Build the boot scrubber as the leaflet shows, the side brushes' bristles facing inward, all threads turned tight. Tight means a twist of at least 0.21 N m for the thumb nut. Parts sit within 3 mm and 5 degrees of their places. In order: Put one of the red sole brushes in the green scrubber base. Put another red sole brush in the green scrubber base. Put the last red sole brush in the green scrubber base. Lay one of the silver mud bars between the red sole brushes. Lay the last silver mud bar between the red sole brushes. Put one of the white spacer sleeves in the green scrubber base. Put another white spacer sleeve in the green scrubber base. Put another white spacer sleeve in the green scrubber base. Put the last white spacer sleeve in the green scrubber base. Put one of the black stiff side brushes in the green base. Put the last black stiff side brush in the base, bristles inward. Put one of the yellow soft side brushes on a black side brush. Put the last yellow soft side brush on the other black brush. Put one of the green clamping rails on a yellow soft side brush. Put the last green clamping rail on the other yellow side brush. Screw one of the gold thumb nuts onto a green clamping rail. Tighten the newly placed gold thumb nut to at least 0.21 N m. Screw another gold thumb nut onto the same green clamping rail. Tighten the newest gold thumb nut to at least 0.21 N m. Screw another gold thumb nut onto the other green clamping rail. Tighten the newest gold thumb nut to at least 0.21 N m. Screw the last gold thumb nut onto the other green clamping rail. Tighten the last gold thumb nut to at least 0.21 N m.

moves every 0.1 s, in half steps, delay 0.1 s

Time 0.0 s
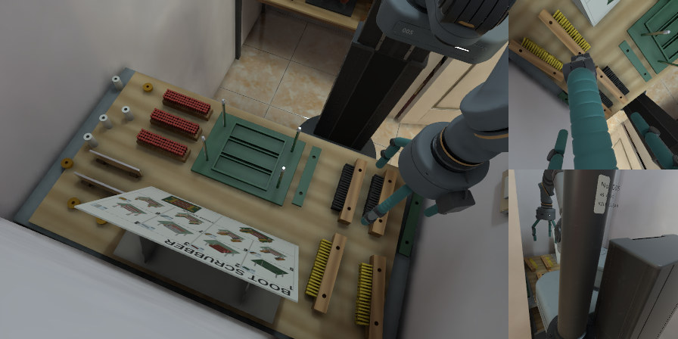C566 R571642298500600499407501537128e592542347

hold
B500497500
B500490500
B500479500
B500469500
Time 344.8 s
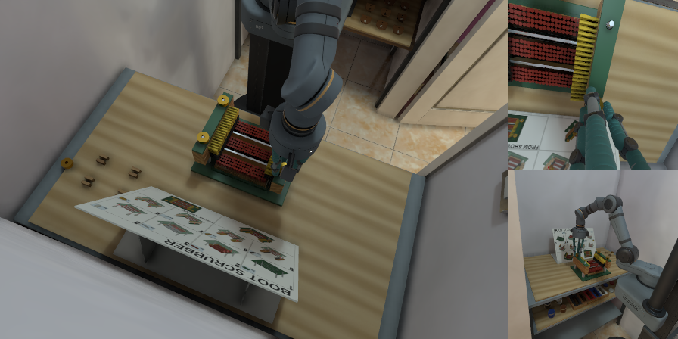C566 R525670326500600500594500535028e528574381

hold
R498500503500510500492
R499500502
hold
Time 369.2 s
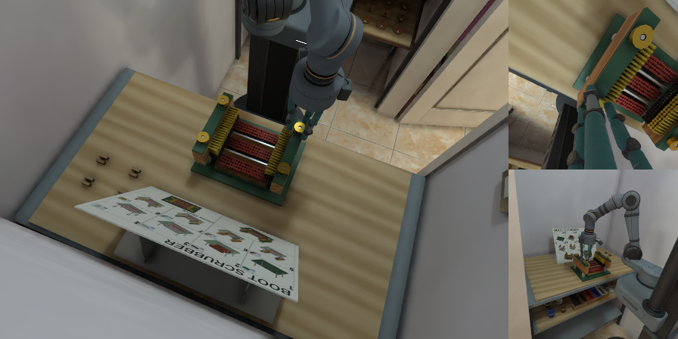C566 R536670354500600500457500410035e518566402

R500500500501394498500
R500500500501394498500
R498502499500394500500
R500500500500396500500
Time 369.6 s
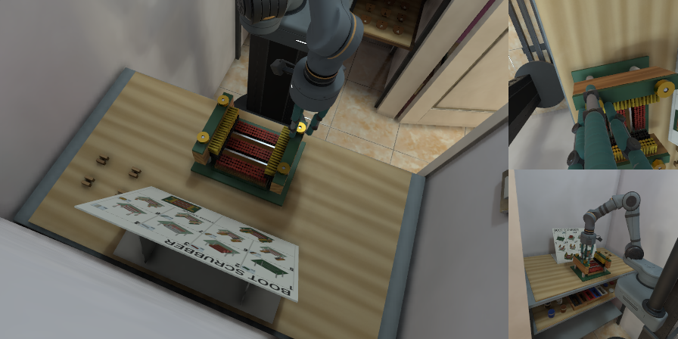C566 R536670354500600500546500411035e517566401

R500500500500394500500
R498500499500402500500
R500500500502440501500
R500500500502478501500
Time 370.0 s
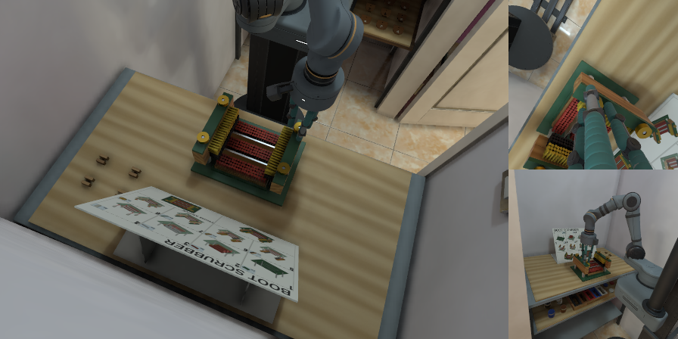C566 R536670354500600500590500455035e516567401

hold
R500500500500502500485
hold
hold
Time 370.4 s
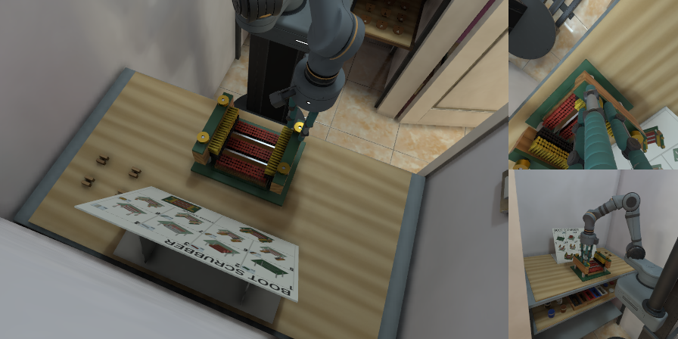C566 R536670354500600500591501459029e516567401

hold
hold
hold
R498500499500508500500
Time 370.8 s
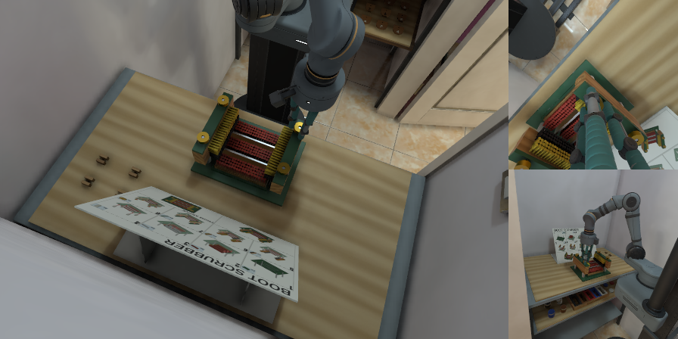C566 R536670355500600500591501459027e516567401

R498500499498546499504
R498500499498588499500
R498500499500606500500
R498500499499608502500
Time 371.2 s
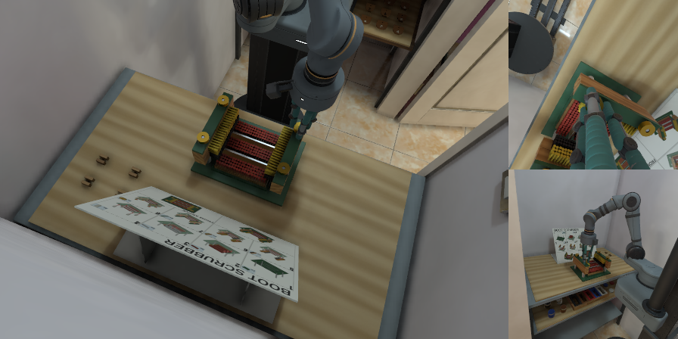C566 R536670354500600500564500423027e516567401

R500500500499608502500
R500500500499610502500
R500500500499610502500
R500500500499610502500
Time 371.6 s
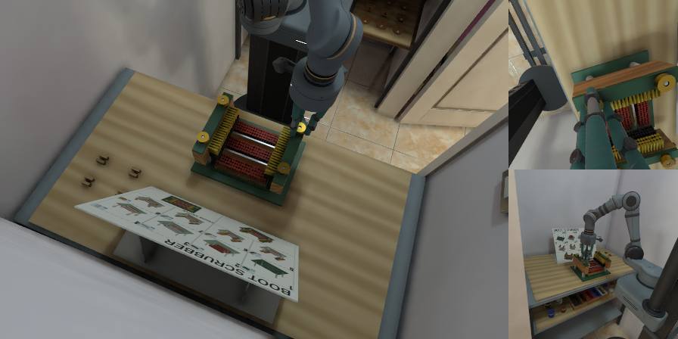C566 R536670354500600500486500401027e518566401

R500500500500608500500
R500500500500608500500
R500500500499610502500
R500500500499610502500
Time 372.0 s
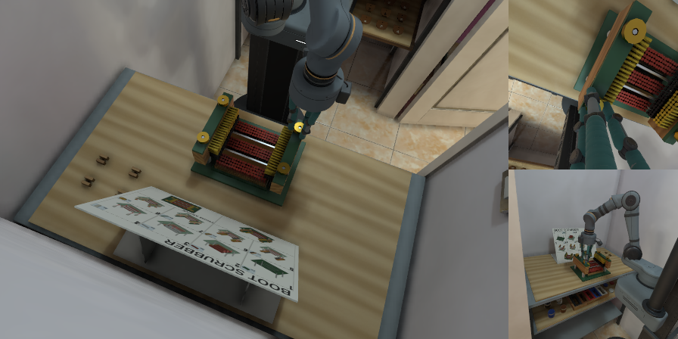C566 R536670354500600500412500453027e520565402

R501500498499610502500
R501500498499608502500
R501500498499608502500
R501500498499610502500
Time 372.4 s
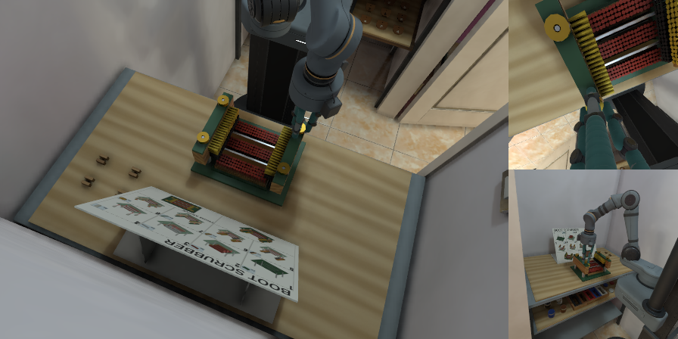C566 R536670354500600500406500533027e522565402

R501500498499610502500
R501500498499608502500
R501500498499608502500
R501500498499608502500
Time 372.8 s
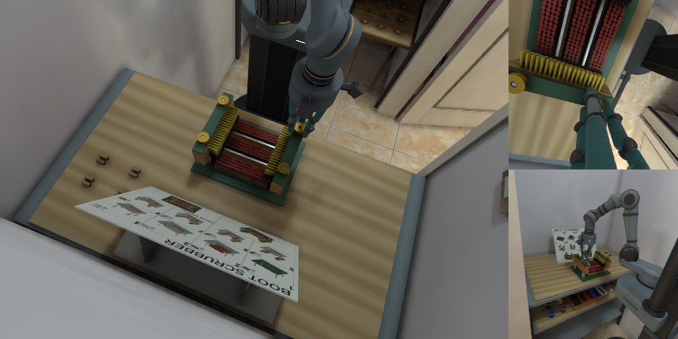C566 R536670355501600500462500592027e525565403

R501500498499608502500
R501500498499610502500
R501500498501610503500
R501500498501608503500
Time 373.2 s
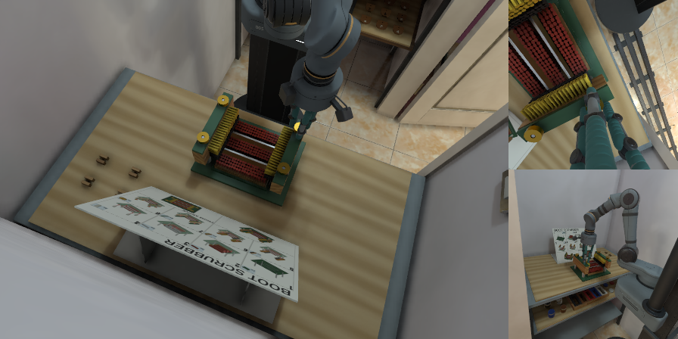C566 R536670355501600500543500590027e529564403

R501500498501608503500
R501500498501610503500
R501500498501610503500
R500500500499600502500
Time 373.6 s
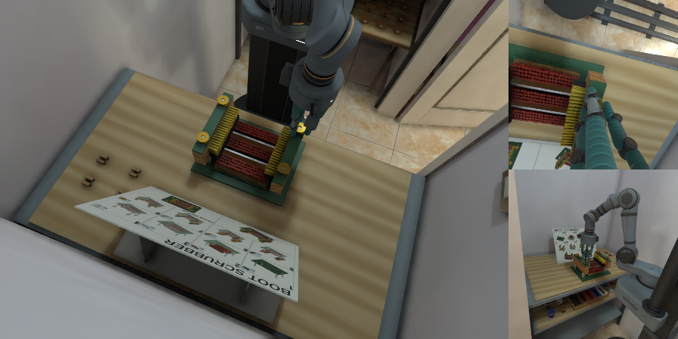C566 R536670354501600500592499538027e533564403

R500500500499562502500
R500500500501522503500
hold
hold
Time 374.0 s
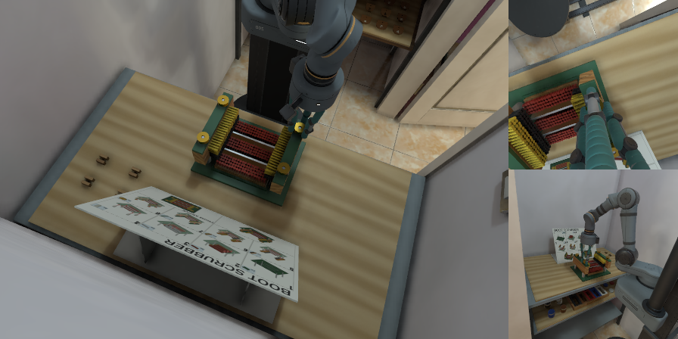C566 R536670354500600500600500501027e534564404

R500500500500500500510
R500500500500500500509
hold
hold
